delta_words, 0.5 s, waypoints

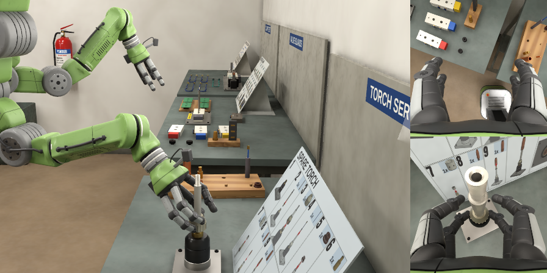R -6 453 980, 64 70 -30, -43 0 -90, 48, tips 18 -32 146, 18 32 147, -18 24 150, -18 -23 149. L -190 268 1748, 44 89 14, 30 0 -95, 126, tips 18 74 147, 18 -74 147, -18 -74 147, -18 74 147. Base. Camera 1363, 0 26 97, 100 -1 0

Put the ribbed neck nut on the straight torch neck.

R left 3 down 5 near 5 cw 37t500500500i500500500m500487497r500512497 L right 0i500500500r500500500 B500500500
